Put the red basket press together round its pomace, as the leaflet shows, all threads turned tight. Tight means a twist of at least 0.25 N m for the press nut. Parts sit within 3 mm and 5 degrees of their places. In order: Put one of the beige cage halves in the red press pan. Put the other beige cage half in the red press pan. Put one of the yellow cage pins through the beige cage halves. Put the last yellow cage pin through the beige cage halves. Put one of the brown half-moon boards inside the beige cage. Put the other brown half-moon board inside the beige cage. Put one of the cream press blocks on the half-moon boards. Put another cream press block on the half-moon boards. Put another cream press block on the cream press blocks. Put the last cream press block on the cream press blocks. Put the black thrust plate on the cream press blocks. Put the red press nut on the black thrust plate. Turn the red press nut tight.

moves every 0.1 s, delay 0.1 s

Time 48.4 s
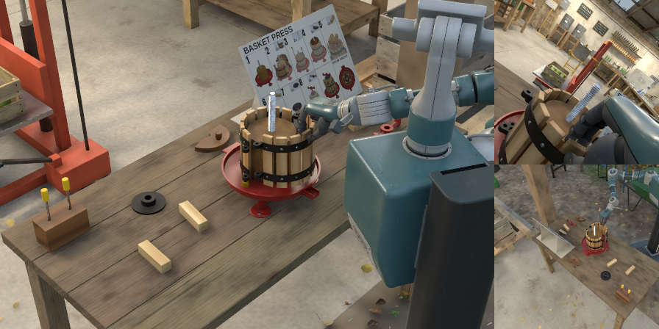C537 R535759626471592525434461565006t514535624i523556626m506557625r489543556l478542551e646705589

hold
R499500499
R498502500501501501500
R498504501
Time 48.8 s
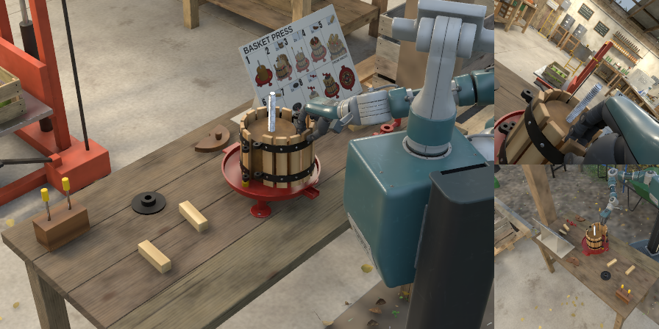C537 R535759626471592525434461565006t514535624i523556626m506557625r489543556l478542551e646705590

R497506502502502501500e496506501
R496508502502502502500
R496509502502502502500
R498507503
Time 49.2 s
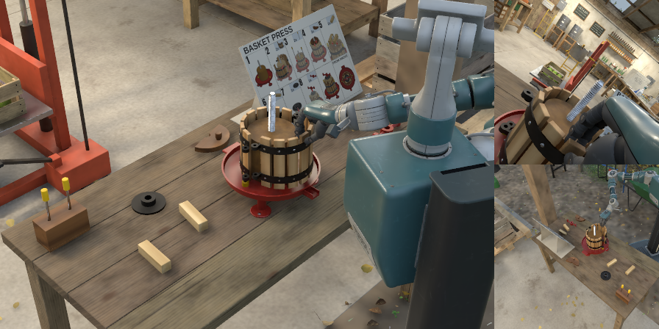C537 R534762627470591528437459566006t514535624i523556626m506557625r489543556l478542551e644708590

R498505502501501501500
R498502500501501501500
R499501499
R499499499
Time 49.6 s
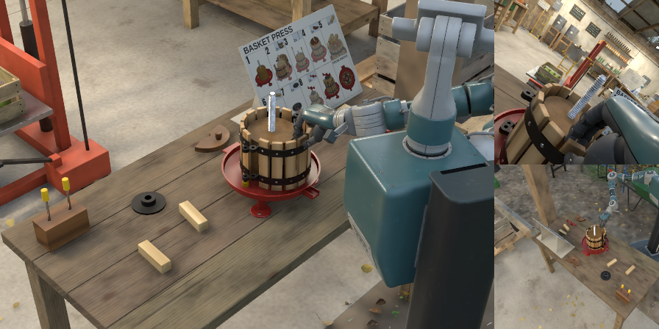C537 R534765629469590529439457566006t514535624i523556626m506557625r489543556l478542551e644711590

hold
Rt503516495m500491496
hold
hold
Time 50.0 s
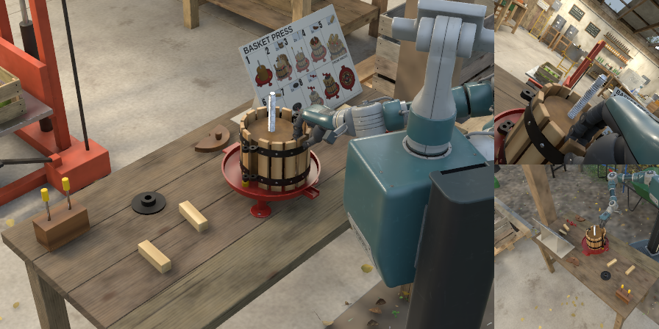C537 R533766629469590530439457566006t514535624i523556626m506557626r489543556l478542551e643712590

hold
R499499500500500501500
R498500501
R497500502500501501500
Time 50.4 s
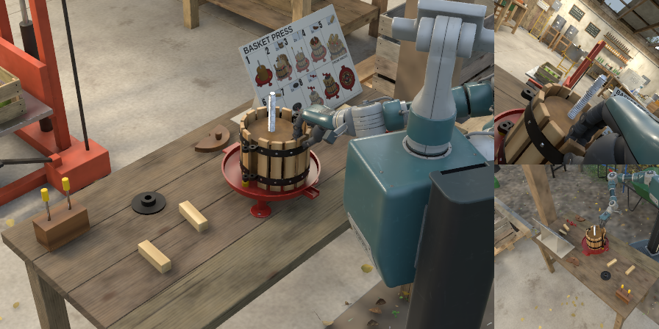C537 R533766629469590530439457566006t515535624i523556626m506556626r489543556l478542551e643712590

R495499503
R494499504500500501500
R493499505
R494499505
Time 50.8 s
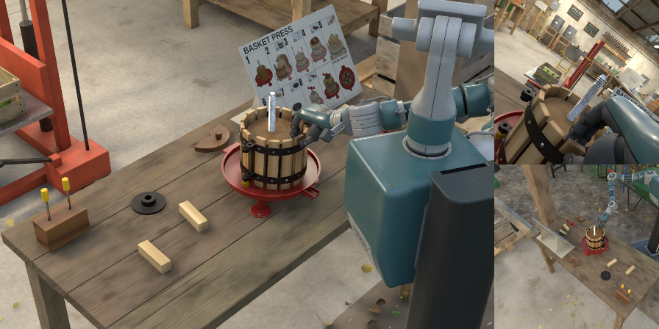C537 R532766631468590529440457567006t515535624i523556626m506556626r489543556l478542551e642713590

R494499503
R496499502
R497499501
hold
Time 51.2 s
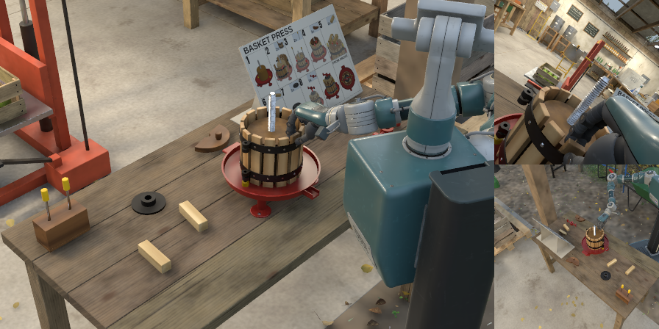C537 R529766633468590529440457567006t515535624i523556626m506556626r489543556l478542551e639713591

hold
hold
R499499499500500499500
R498499499499500498500
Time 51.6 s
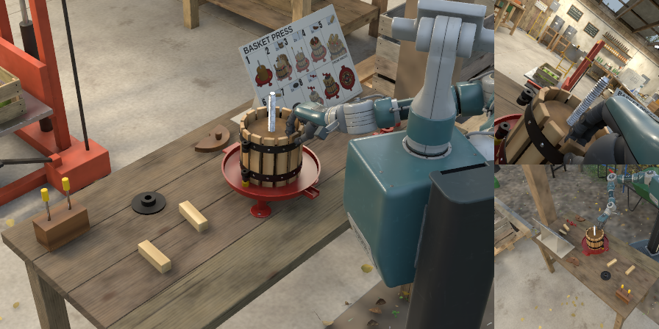C537 R529766633468590529440457567006t515535624i523556626m506556626r489543556l478542551e639713591

R497499500499500497500
hold
R499499499500500499500
hold
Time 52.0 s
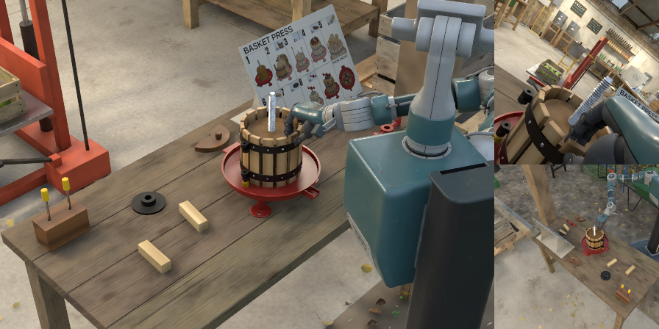C537 R528766634471591528438460568006t515535624i523556626m506556626r489543556l478542551e637711592

hold
R499500499t502512496i499493497m499494496
Rt501504499i500498499m500498499
Rt500499500i500501500m500501500
Ri499501500m500501500
Rt500498500i499501500m500501500
Rt500498500i500502500m500502500
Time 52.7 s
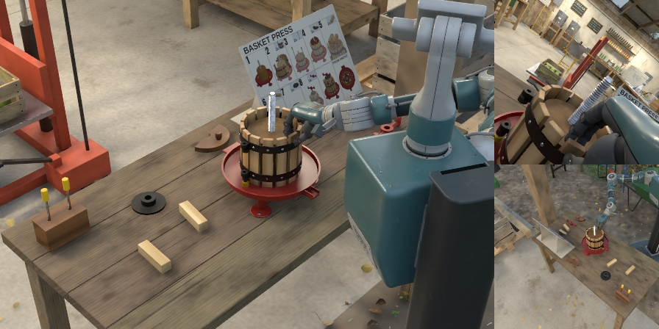C537 R528766634471592528438460568009t515534624i524558626m506558626r489543556l478542551e637711592

Rt500494500i500507500m500507500r500499501l500499501
Rt500492500i500509499m500509499r500499502
Rt500495500r500498506l501498505
Ri500503500m500503500r500499504l501499504
R500498498l501498504
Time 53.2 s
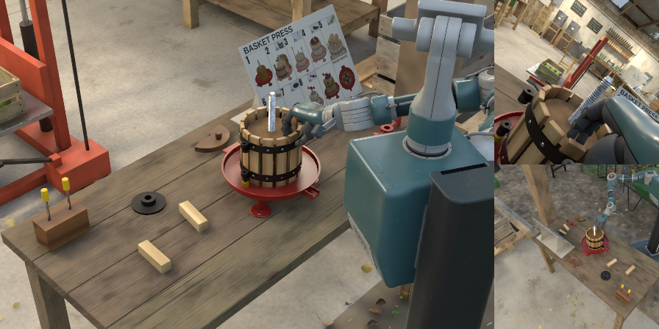C537 R528767634471592528438460568024t514527624i523565625m506566625r490542557l478541552e637711592

R500493498r501498503l501499503
R499487499r501498504e499486502
R499481499500500499500r500499503e500482502
R499477499l500500501e502482501
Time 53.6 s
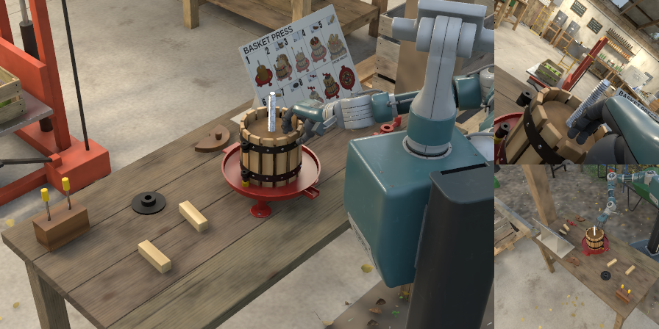C537 R528764634471591528438460568026t514526624i523567625m506568626r491539563l479538558e637708593

R500477499r500501501l500500501
R500482499r500501501
R499490499r500501501l500501501
hold
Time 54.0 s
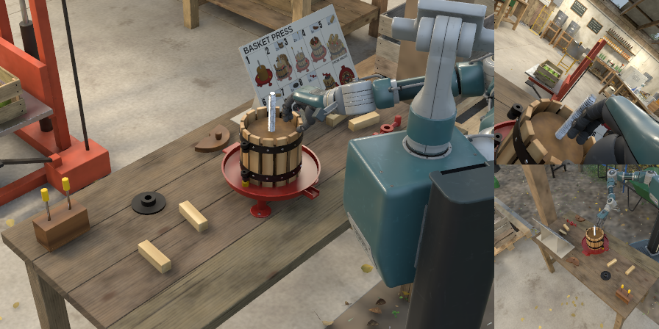C537 R529755634471592528438460568026t514526624i523567625m506568626r490540565l479538559e638702593

R499499499
hold
R499500498t500499500i500502500m500501500
R499507498501500499500
R499515498502499498500
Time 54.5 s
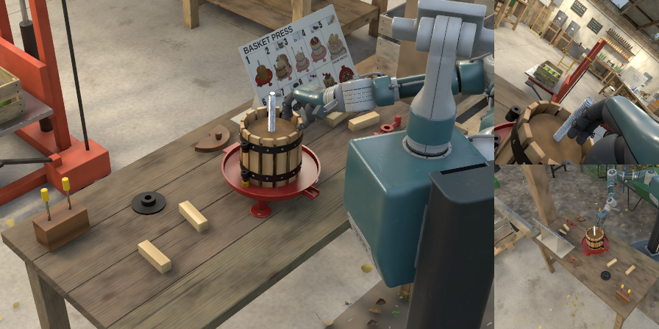C537 R528754634471592527438460568027t514526624i523567625m506568626r490540566l478539560e638701593

R499519498501499498500
R499519498
R499518499501500499500
R499515499e498508500
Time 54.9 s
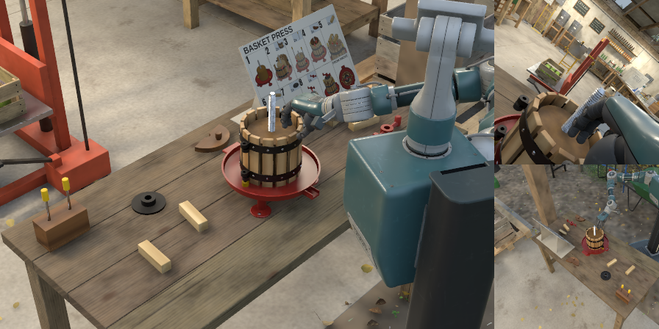C537 R528760634473592528436461567029t514525624i523569625m506568626r490540566l478539560e637706593

R499509498500500500500
hold
hold
Rt501503500i500497500m500497500
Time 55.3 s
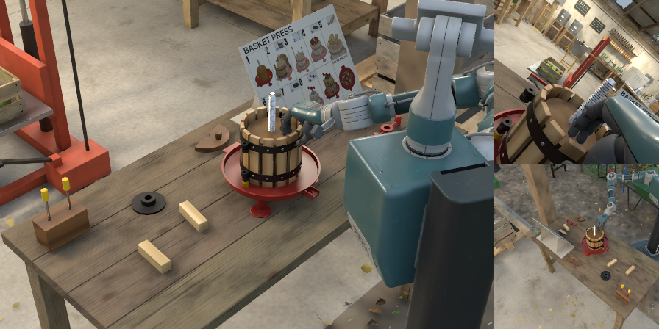C537 R528766634474592529436461567029t514525624i523569625m506568626r490540566l478539560e636708593

Rt501505500i500495500m500494500
R500500499i500495500
Rt500504500i500495500m500494500
Rt500503500i500495500m500494500
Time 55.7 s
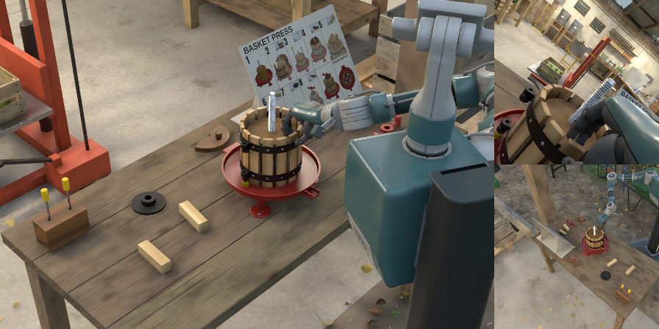C537 R528766634474592529436461567019t515530624i523564626m506563626r490540566l478539560e636708593

Rt500503500i500495500m500494500
Rt500504500i500494499m500494499
Rt500504500i500494500m500500499
Rt500502500i500495500
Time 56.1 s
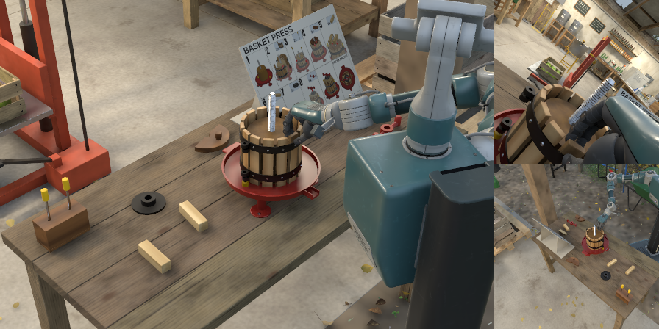C537 R528766634474592529436461566010t515533624i523558625m506557626r490540566l478539560e636708593

Rt500503499i500499499m500497499
Rt501509497i499496497m499493498r500500498l501500498
Rt501515495i498493497m499490497r500500497
Rt501516494i498492497m499491496l501500497
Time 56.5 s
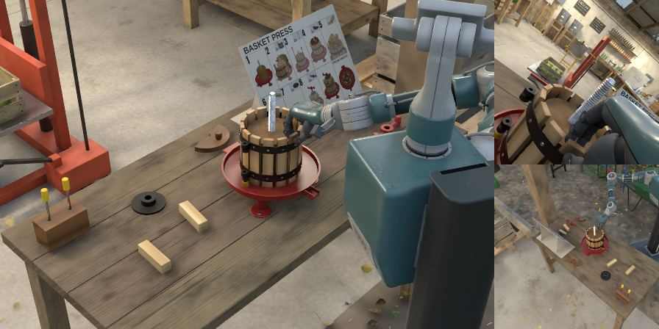C537 R528766634474592529436461567007t515535624i524557625m506557625r490540565l479539559e636708593

Rr500500497
Ri499492497m500491496r500500497l500500498
Rr500500497l500500498
Rr500500497l500500498
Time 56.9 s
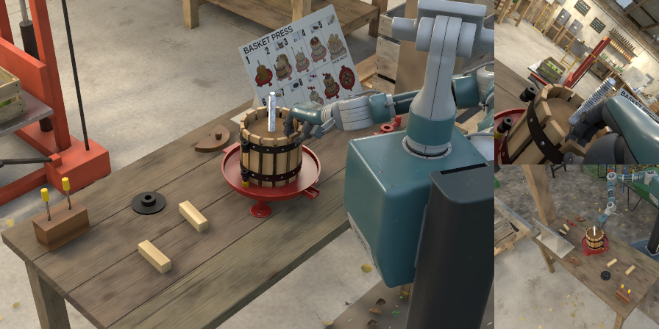C537 R528766634474592529436461567006t515535624i523556625m506556625r490540561l479539556e636708593

hold
R499498499500500499500r500501497l500501498
R499497499499500499500
R499497499499500499500
R499497499499500499500r499501499l500501498
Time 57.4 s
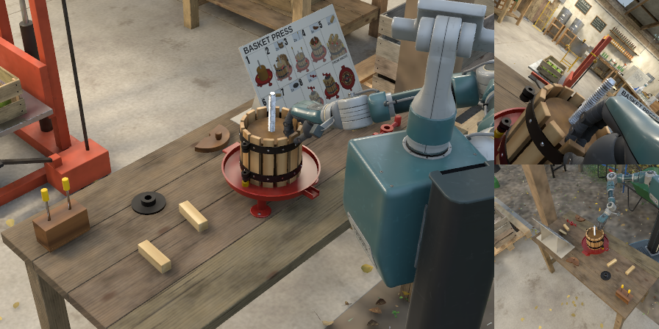C537 R528766634475593528436462567006t515535624i524556625m507556626r491541558l479540553e636707593

R500498498499500499500
hold
R501498498r500502499
hold
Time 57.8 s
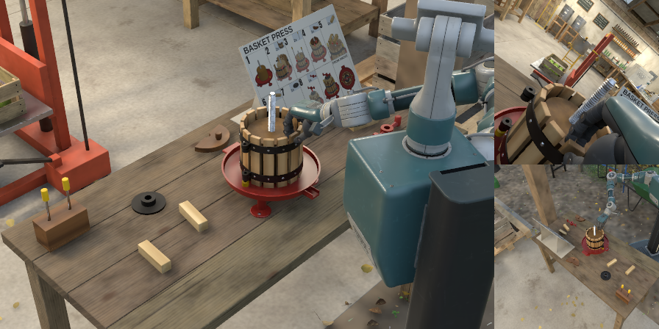C537 R528766633476593526435464567006t515535624i524556625m507556626r490542557l478541551e635706594

R500498498
hold
hold
R499498498
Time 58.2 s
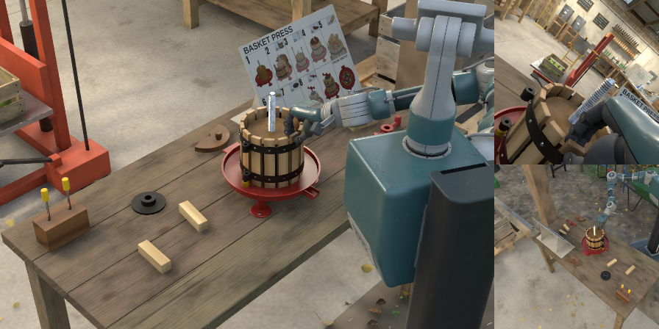C537 R529766633476593526435464567006t515535624i524556625m507556626r490543556l478541551e636706593

hold
R498498499
R498498500
R498498501
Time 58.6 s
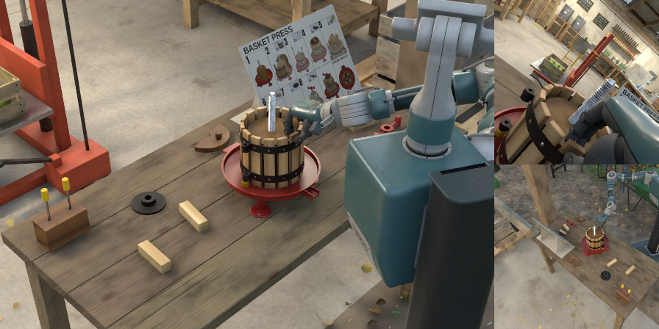C537 R528765633476593526435464567006t515535624i524556625m507556626r490543556l478541551e635706593

R498499501
hold
R500501499t502515495m499490495l500501500
R501501498
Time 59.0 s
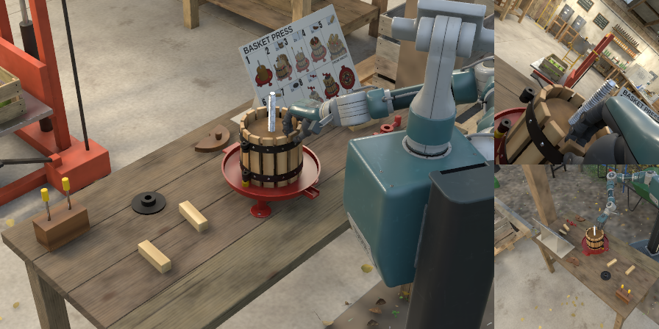C537 R528765634476593526435464567006t515535624i524556625m507556626r490543556l478541551e635706594

R502501497
hold
hold
hold
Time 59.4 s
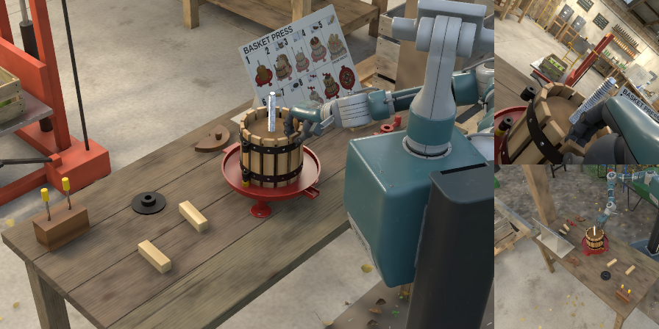C537 R529766633476593527435464567006t516535624i524556625m507555625r490543556l478542551e635707593

Rt501508498i499496499m499495498
Rt499500500i500499500m500500501
Rt500499500i500501500m500501500
Rt500499500i500502500m500502500
Rt500499499i500502499m500502499
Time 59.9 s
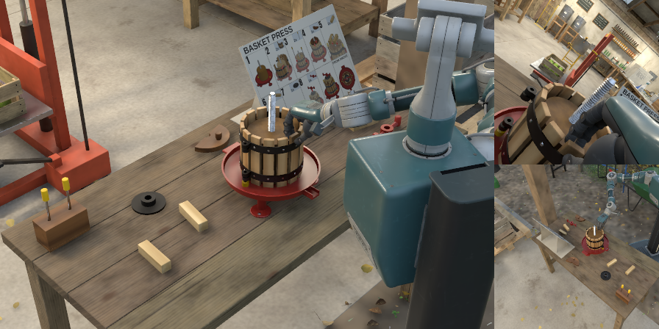C537 R529766633476593527435464567009t515533624i524557625m507556626r490543556l478542551e635707593

Rt500498500i500503500m500503500
Rt500492500i500509500m500510500r500498503l501498503
Rm500509500r500499503l500499503
Rt500496500r500498506l500499503
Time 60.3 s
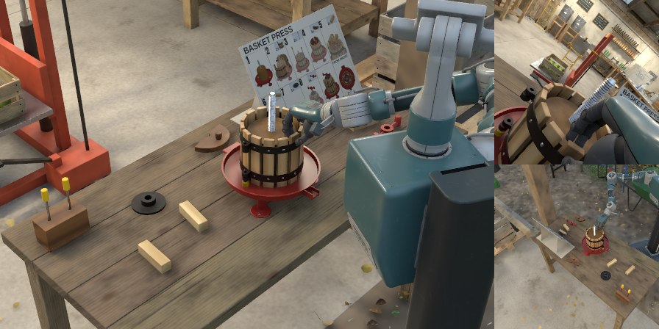C537 R529766633476593527435464567021t515528624i524563625m507564626r490542557l478541552e635707593

Rt500501500l501498503
R500497499t500501500l501498505
R500491499r500500502
R499484499r500500502
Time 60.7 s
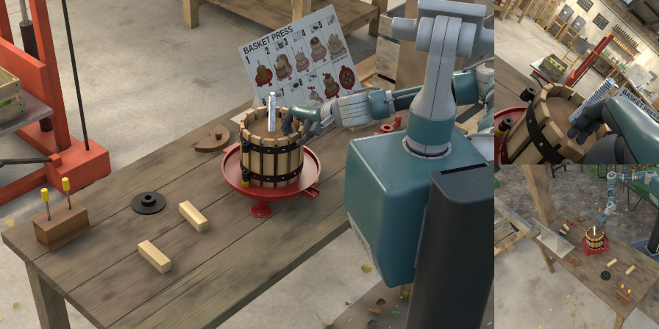C537 R529765634476593526435464567026t515526624i524567625m507567626r490541563l479539557e635706593

R499477499r500500502l500500502
R499476498r500500502e501480501
R500479499e501482500
R499486499r500499501
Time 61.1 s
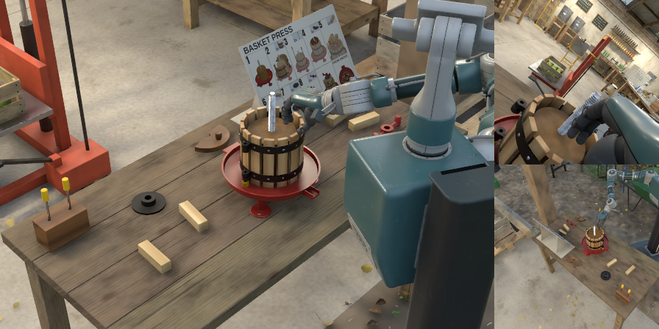C537 R529756633476593527435464567026t515526624i524567625m507567626r490541565l478539560e636700594

hold
hold
hold
hold
R504495507498502498500t500499500i500501500m500501499
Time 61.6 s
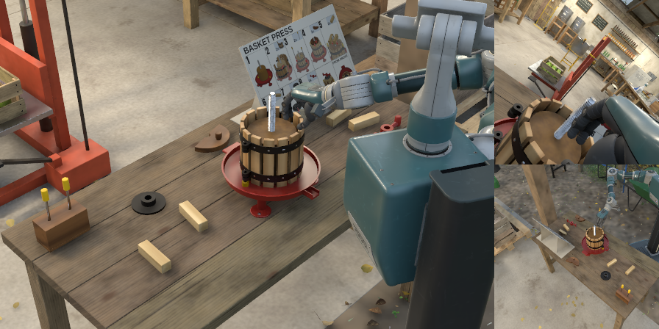C537 R529754634476593526435464567026t515526624i524567625m507567626r490540566l478539560e636698593

R508491519496505496500t500498500i500502500m500502499
R506486533494508494500m500502500
R501483543492511492500
R490481548490513492500
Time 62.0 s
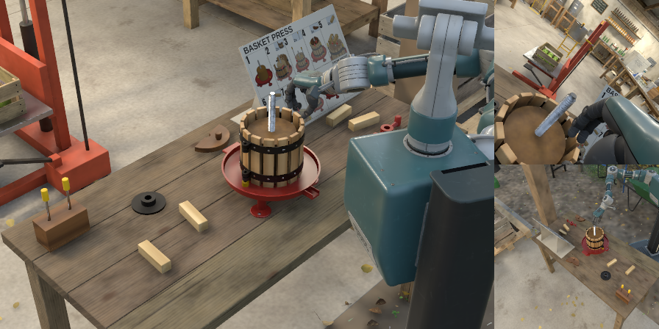C537 R532749644484596521440473575030t515524624i524569625m507569625r490540566l478539560e634692594

R481481547490513492500
R478483542491511494500
R479484538492510495500
R483488531493509496500
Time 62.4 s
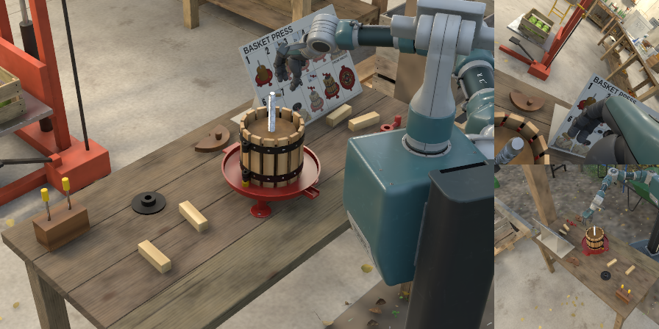C537 R525742664496600508452492588030t515524624i524569625m507569625r490540566l478539560e613685597

R485490524494507497500
R491494514497504498500
hold
hold
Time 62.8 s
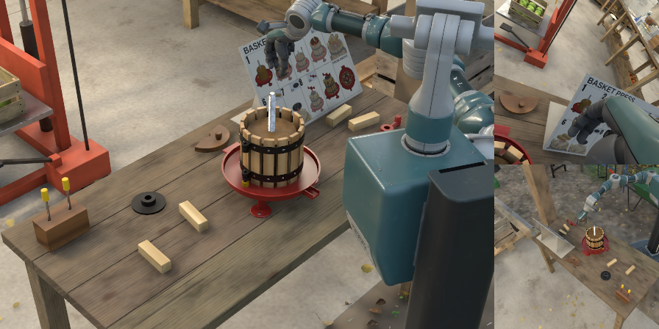C537 R520738673500600500460501591030t515524624i524569625m507570625r490540566l478539560e593688595

R501500499
R499500499500500500500
hold
hold
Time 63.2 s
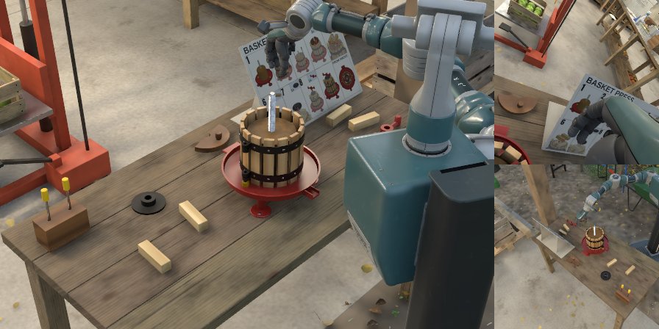C537 R520738673500600500460500591030t515524624i524569625m507569625r490540566l478539560e592688595

B500503504
B501512512
B501524524
B502535536
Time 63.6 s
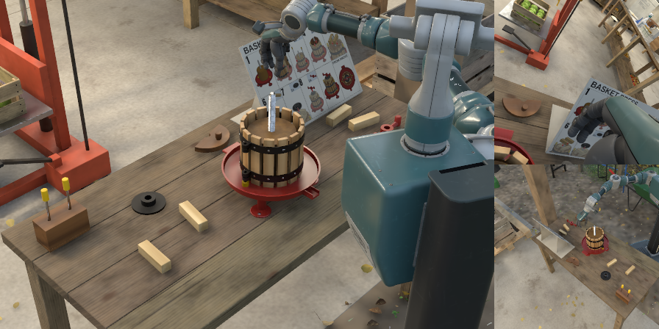C537 R517738672500600500458500591030t515524624i524569625m507569625r490540566l478539560e589688595

B502545547
B502553554
B501558559
B501560562
